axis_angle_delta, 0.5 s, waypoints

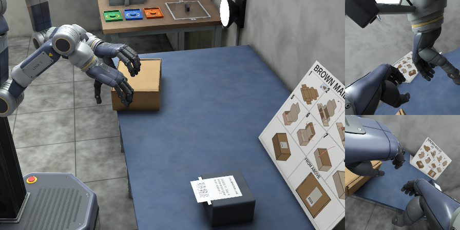R 418 -218 953, 1 0 -100, 100 0 1, 72, tips 15 3 125, 21 90 126, 4 90 125, -13 91 122, -27 91 109. L 459 -128 990, 58 -34 -74, -64 37 -67, 32, tips 15 -23 124, 21 -70 125, 4 -71 125, -12 -71 121, -27 -73 109. Base. Camera 606 -1333 1638, 0 83 -55, 100 0 0

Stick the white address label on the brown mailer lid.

right position: 0.1 -0.1 -0.1; rotation: 0.94 0.35 -0.05 0.2; gripper: 7.2; thumb: 0.0 0.1 0.0; middle: 0.0 0.0 0.0; ring: 0.0 -0.1 0.0; little: 0.0 0.2 -0.1
left position: 0.1 -0.2 -0.1; gripper: 3.2; thumb: 0.0 0.0 0.0; index: 0.1 -0.1 0.0; middle: 0.0 0.0 0.0; ring: 0.0 0.0 0.0; little: 0.0 0.0 0.0
base: 5.5 -12.1 -1.0
